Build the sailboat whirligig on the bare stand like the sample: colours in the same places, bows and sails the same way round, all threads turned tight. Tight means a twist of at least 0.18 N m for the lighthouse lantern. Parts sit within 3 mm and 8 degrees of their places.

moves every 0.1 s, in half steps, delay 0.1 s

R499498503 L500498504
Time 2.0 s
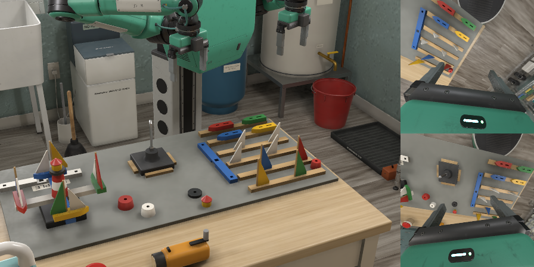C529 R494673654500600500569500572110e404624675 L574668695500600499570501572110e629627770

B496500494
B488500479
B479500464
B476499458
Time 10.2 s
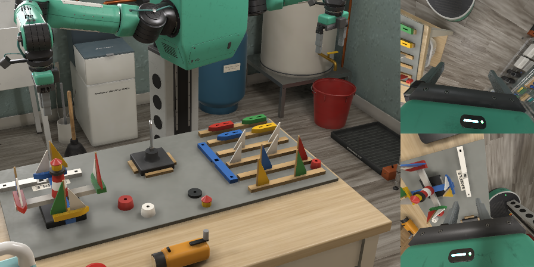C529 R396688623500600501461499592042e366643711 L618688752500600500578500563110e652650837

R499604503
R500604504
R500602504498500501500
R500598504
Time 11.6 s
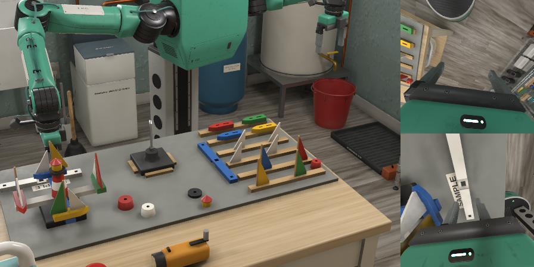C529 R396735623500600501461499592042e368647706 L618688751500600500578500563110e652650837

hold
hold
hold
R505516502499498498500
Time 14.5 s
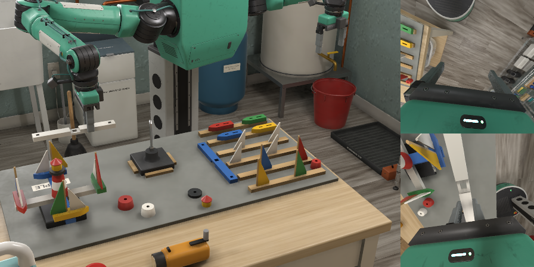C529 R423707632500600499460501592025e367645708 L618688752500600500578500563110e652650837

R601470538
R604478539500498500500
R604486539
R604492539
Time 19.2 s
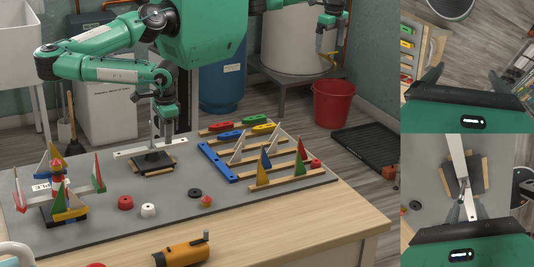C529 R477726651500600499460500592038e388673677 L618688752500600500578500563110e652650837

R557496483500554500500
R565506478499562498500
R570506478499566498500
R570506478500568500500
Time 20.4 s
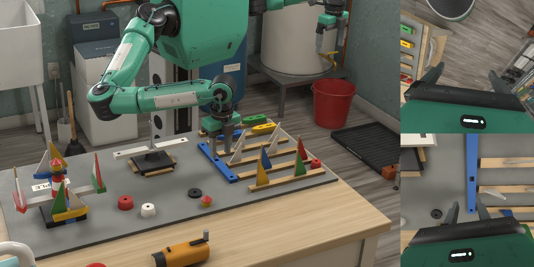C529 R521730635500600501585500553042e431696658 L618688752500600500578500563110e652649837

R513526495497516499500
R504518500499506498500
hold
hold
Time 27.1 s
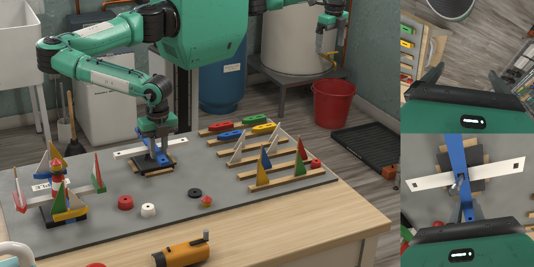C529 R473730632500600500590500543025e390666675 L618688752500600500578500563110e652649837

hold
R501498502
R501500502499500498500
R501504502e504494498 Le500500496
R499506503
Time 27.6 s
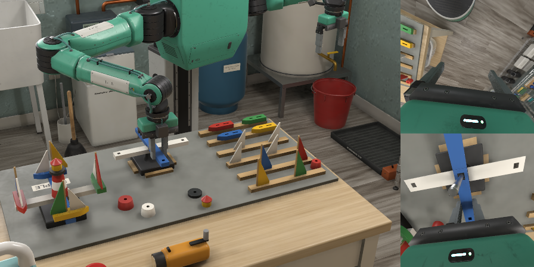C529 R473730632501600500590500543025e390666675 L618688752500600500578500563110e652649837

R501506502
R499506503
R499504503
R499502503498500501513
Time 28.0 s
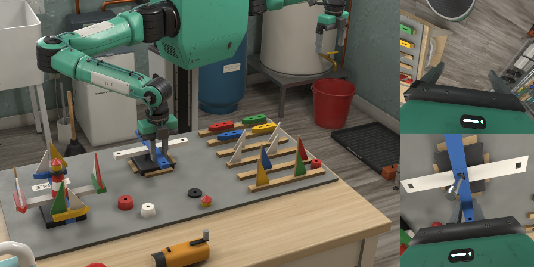C529 R473732632501600500590499543025e390665675 L618688752500600500578500563110e652649837

hold
R499498503500500500500
hold
R498496501
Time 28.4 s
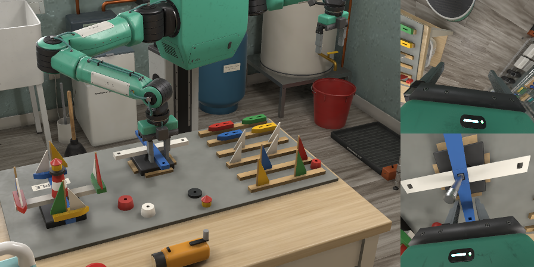C529 R473732632500600499590500543038e390665675 L618688752500600500578500563110e652649837

R501482502
R500464500
R497454495500508500500
R492454489500518500521
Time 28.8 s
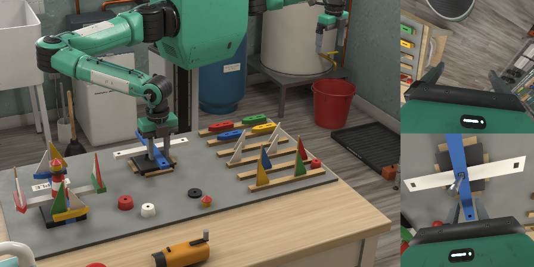C529 R473729632501600499590500543038e390665675 L618688752500600500578500563110e652649837

R487472475500532500500
R480492463500546500500
R475504454500556500500
R473504451500562500500
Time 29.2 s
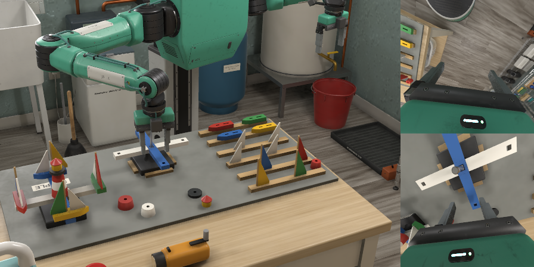C529 R470723626501600499598500520059e390665675 L618688752500600500578500563110e652649837

R475504450498562501500
R475506450498562501500
R473508451500562500500
R473512451500562500500e516496487 Le500500496
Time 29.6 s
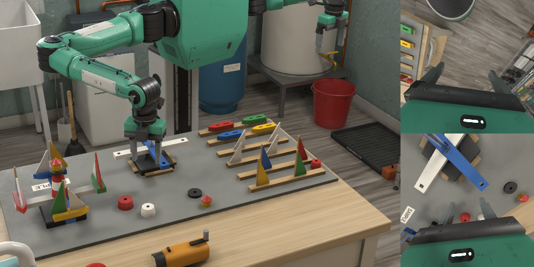C529 R465724615500600499597500474059e392665673 L618688752500600500578500563110e652649837

R473514451498562501500e517496486
R475512450498562501500e519500485
R474514453498562501500e520504482
R474514453498560501500e523502483
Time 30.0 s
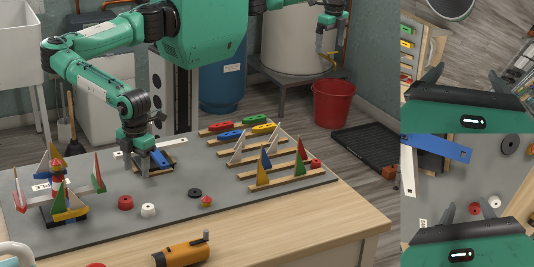C529 R459728603500600500574500432059e395665671 L618688752500600500578500563110e652649837

R475512454498556501500e523502483
R478510460498552501500e524504485
R485506472500538500500e518502488
R490502482499524498500
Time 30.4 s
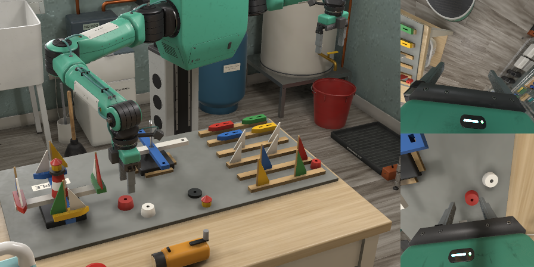C529 R454731593499600500538501408059e399665668 L618688752500600500578500563110e652650837

R496500493497512499500
hold
hold
hold
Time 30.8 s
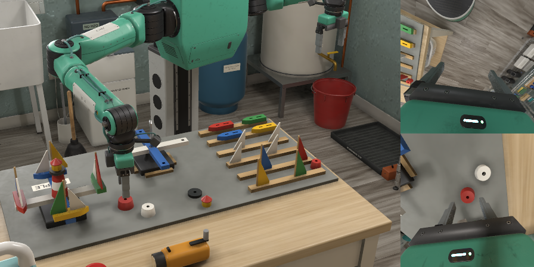C529 R453732590500600500527500404059e400665667 L618688752500600500578500563110e652649837

R501516502
R503536501
R503544501
R501538502501500497500
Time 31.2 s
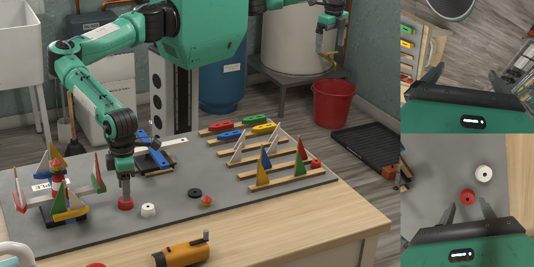C529 R453736590500600500528500404059e401666667 L618688752500600500578500563110e652649837

R499522503
R497506504
R499498503
R499498503498500501460
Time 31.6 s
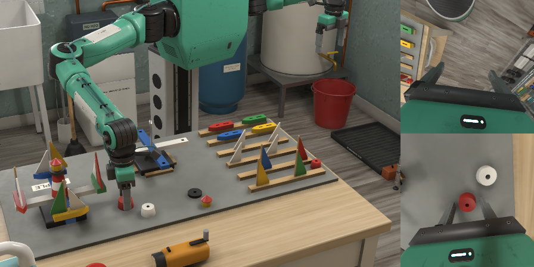C529 R453742590501600500528500404059e401668666 L618688752500600500578500563110e652649837

R501498502498500501460
R501496502500500500460
R499496503500500500490
R499494503500500500490
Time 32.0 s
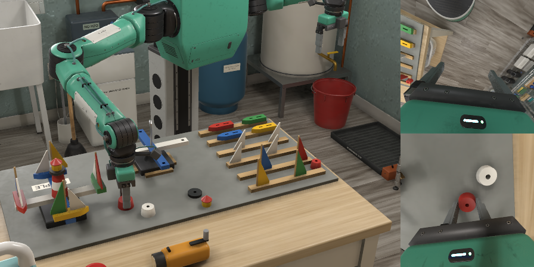C529 R453742590501600500528500404042e401668666 L618688752500600500578500563110e652649837

R500478504500500500490
R502458508500498500500
R505440527500492500500
R513430548500486500500
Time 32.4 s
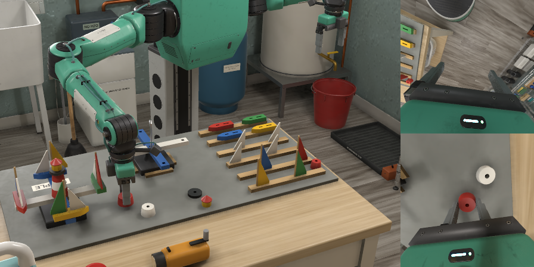C529 R453738590500600500528500404042e400667667 L618688752500600500578500563110e652649837

R517428564500482500500
R517430573500480500500
R518432574500478500500
R519434576503478501500
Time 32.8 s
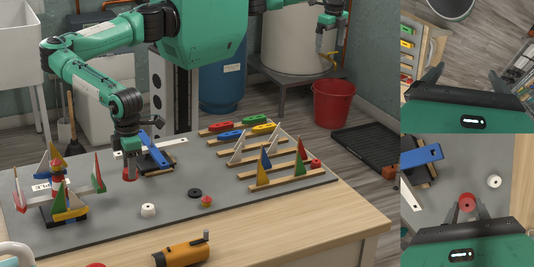C529 R456723603500600499540499408042e393665673 L618688752500600500578500563110e652649837

R519434576503478501500
R519434576500478500500
R518434579500478500500
R518432579503478501500
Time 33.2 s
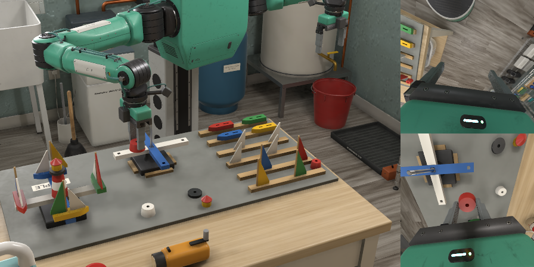C529 R459711617500600499553499415042e387664678 L618688752500600500578500563110e652649837

R519432576503478501500
R520434574502478499500
R520438574502480499500
R517442568500482500500
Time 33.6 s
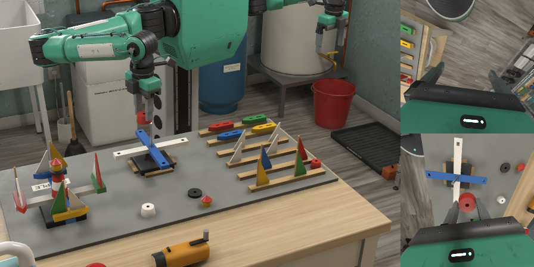C529 R464695635500600499568499427042e385663680 L618688752500600500578500563110e652649837

R512454551501486502500
R508470535503490501500
R505484518502494499500
R502494508
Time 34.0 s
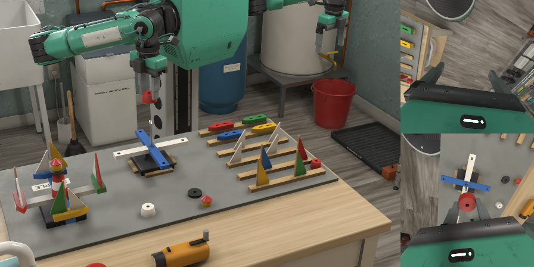C529 R466686646499600499575500434042e385662680 L618688752500600500578500563110e652649837

hold
hold
hold
R499516503
R498536501
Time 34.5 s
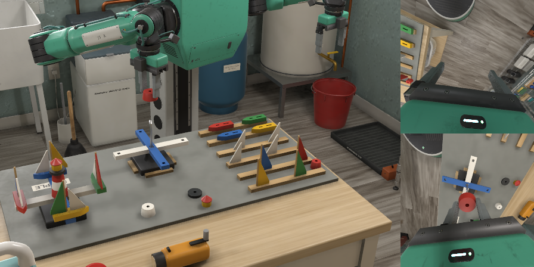C529 R466685647500600499576500435042e385662680 L618688752500600500578500563110e652649837

R496552502
R496556502
R499550503
R499538503
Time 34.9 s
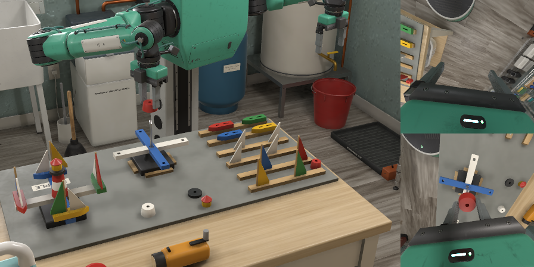C529 R466695647500600500576500435042e383663682 L618688752500600500578500563110e652649837

R499524503
R499514503
R501512502
R501512502
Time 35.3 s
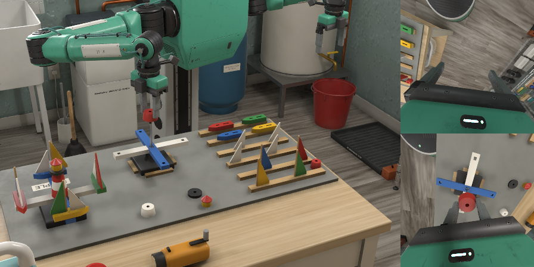C529 R466702647500600499576500435042e382664683 L618688752500600500578500563110e652649837

R499508503
hold
hold
hold
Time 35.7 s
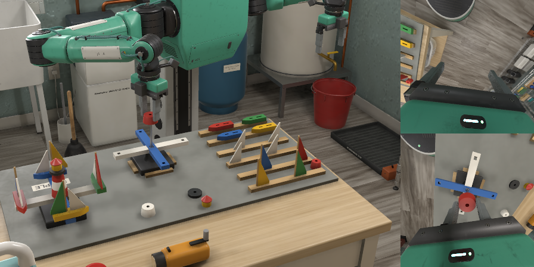C529 R466704647500600499576500435042e381664683 L618688752500600500578500563110e652649837

R501514502
R501532502
R499548503
R499556503
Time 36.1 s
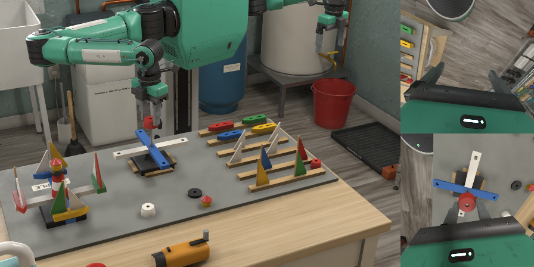C529 R466709646500600500576500435042e381664684 L618688752500600500578500563110e652649837

R498560501
R499558503
R499548503
R499536503
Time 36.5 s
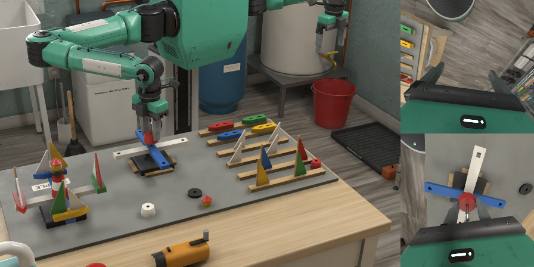C529 R466722647500600500576500435042e381665684 L618688752500600500578500563110e652649837

R499518503
R499506503500500500513
hold
hold
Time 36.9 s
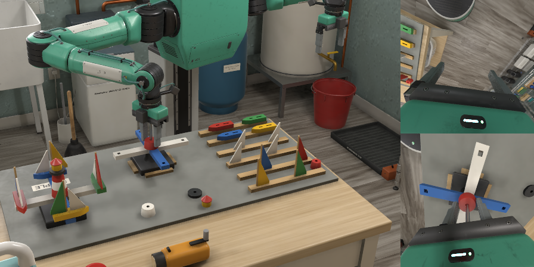C529 R466726647500600500576500435054e381665684 L618688752500600500578500563110e652649837

hold
R499494503
R499478503
R501458502
R501432502
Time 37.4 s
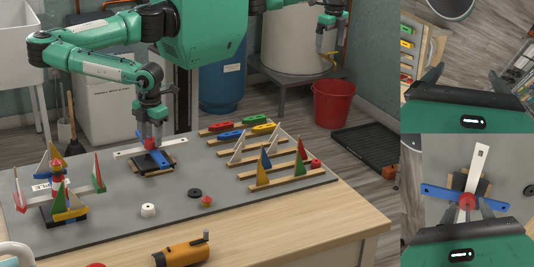C529 R466725646500600500576500435055e381665684 L618688752500600500578500563110e652649837

R501412502
R500408500
R501418493500498500500
R501456472500494500500
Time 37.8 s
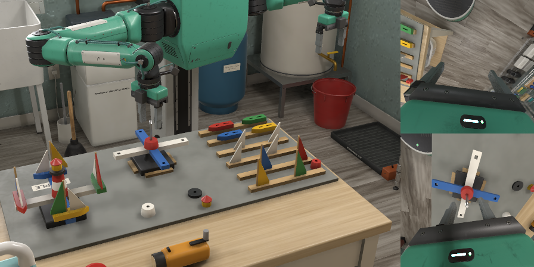C529 R466708646500600499576500435055e381664684 L618688752500600500578500563110e652649837

R502496449500490500500
R503528426500484500500
R506544410500480500500
R504550404500480500500
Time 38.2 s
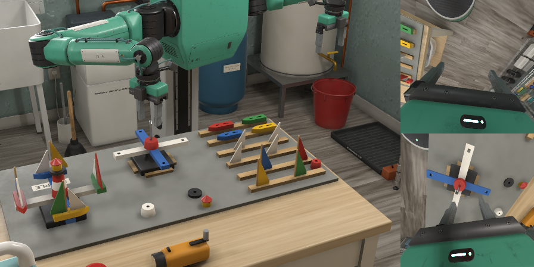C529 R467704638500600500580500440055e385664679 L618688752500600500578500563110e652649837

R503550405498480501500e542500463 Le500500496
R503550405498480501500
R504548404497480499500
R504552404497478499500
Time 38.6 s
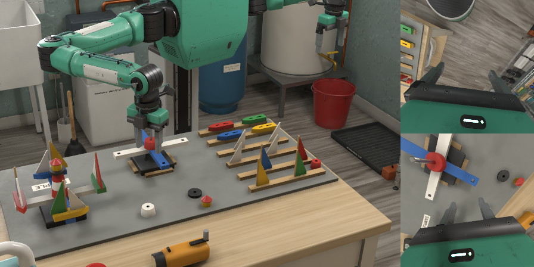C529 R468716614500600500589500454055e394665671 L618688752500600500578500563110e652649837

R504550404497478499500
R504548407498480501500
R502546412498482501500
R504534432497486499500
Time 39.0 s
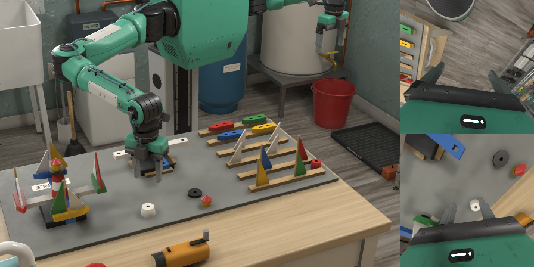C529 R469726596501600501594499467055e407668663 L618688752500600500578500563110e652649837

R503522455497490499500e542506481
R499510478e526500488
hold
hold
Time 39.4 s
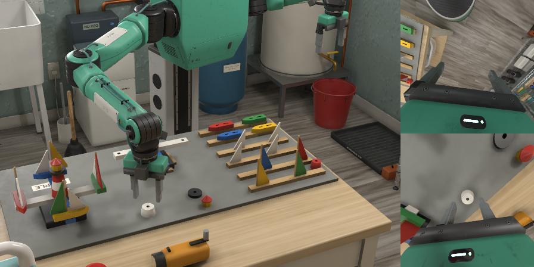C529 R469733582501600501597499476055e416670659 L618688752500600500578500563110e652650837

hold
R501516502
R502536504
R502542504
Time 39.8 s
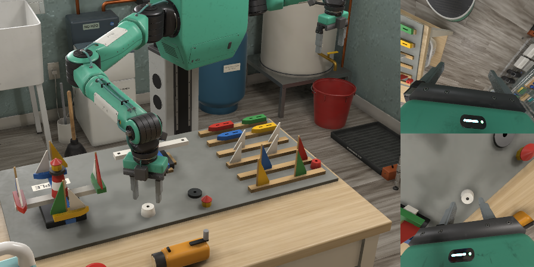C529 R469733582501600500597499476055e416670659 L618688752500600500578500563110e652650837

R501536502
R499522503
hold
R499498503
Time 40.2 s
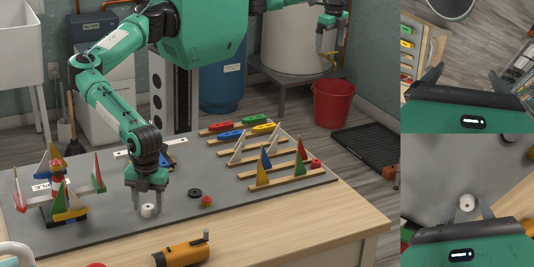C529 R470743582501600500597499476055e417673658 L618688752500600500578500563110e652650837

R501498502498500501460
R501498502501500502460
R500496504500500500460
R499496503500500500490
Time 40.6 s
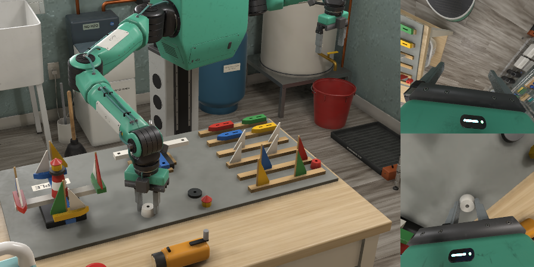C529 R470743582501600500597499476036e417673658 L618688752500600500578500563110e652650837

R499494503500500500490
R500478504500500500490
R499458510
R498440530
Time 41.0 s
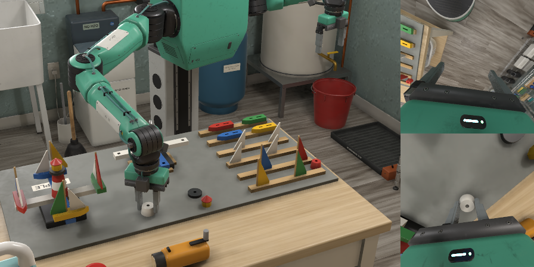C529 R470741582500600500597500476036e417673658 L618688752500600500578500563110e652650837

R499432556
R497430573
R495434583e446474527
R497438586
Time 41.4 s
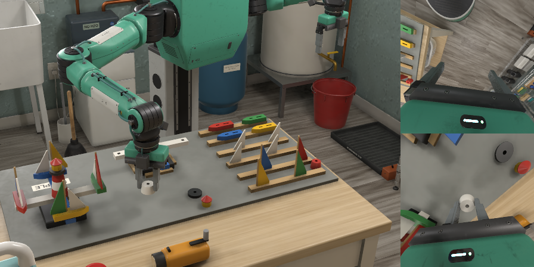C529 R469730590500600499597500476036e407668663 L618688752500600500578500563110e652650837

R497438586
R497438586
R497438586
R495438587
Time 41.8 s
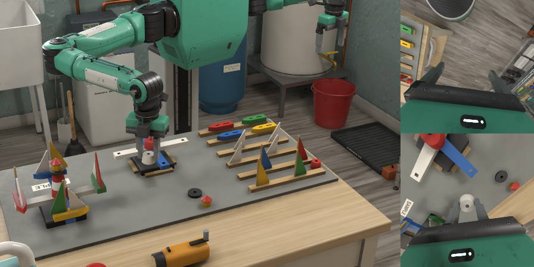C529 R468715610500600499597500476036e396665670 L618688752500600500578500563110e652650837

R495438587
R497436586
R499438585
R498440583
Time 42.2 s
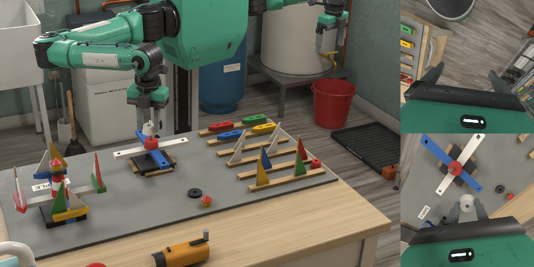C529 R467702628500600499597500476036e388663676 L618688752500600500578500563110e652650837

R498444579
R497456561
R497470540
R498484522
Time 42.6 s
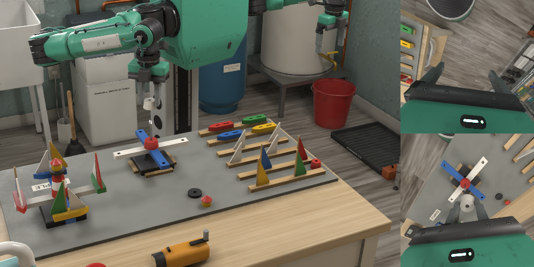C529 R466690644500600499597500476036e385663680 L618688752500600500578500563110e652650837

R500492509
hold
hold
hold
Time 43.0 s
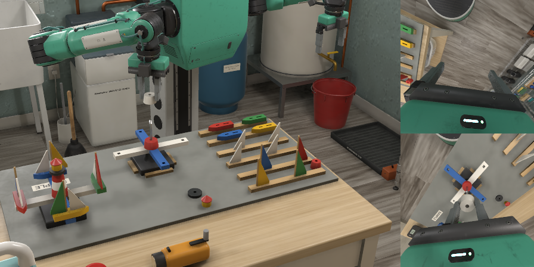C529 R466689646500600500597500476036e384662680 L618688752500600500578500563110e652650837

R500514504
R500530504
R497542504
R499548503
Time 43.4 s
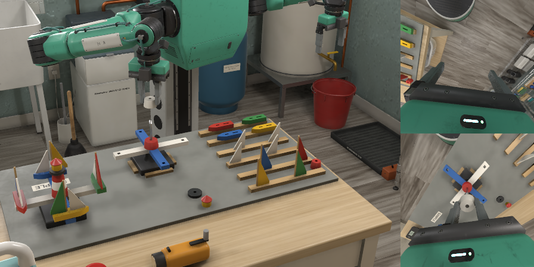C529 R466693647500600500597500476036e384663681 L618688752500600500578500563110e652650837

R499542503
R499532503
R499520503
R499514503
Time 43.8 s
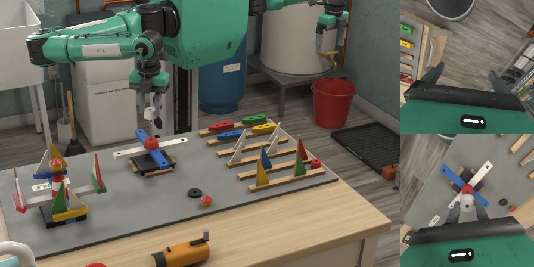C529 R466701647500600500597500476036e382664683 L618688752500600500578500563110e652650837

R499512503
R501512502
hold
R499500503
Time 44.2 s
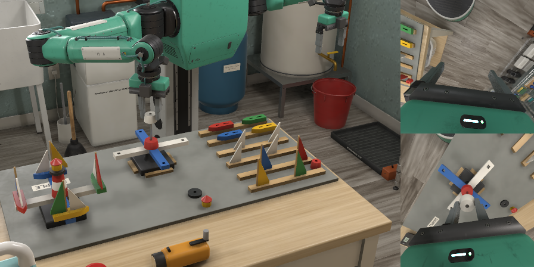C529 R466705647500600500597500476036e381664683 L618688752500600500578500563110e652650837

hold
R499498503
R499502503
R499516503
R499534503
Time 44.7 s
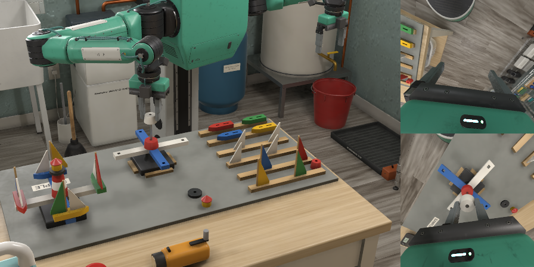C529 R466706647500600500597500476036e381664683 L618688752500600500578500563110e652650837

R499550503
R499570503
R498560501
R499538503
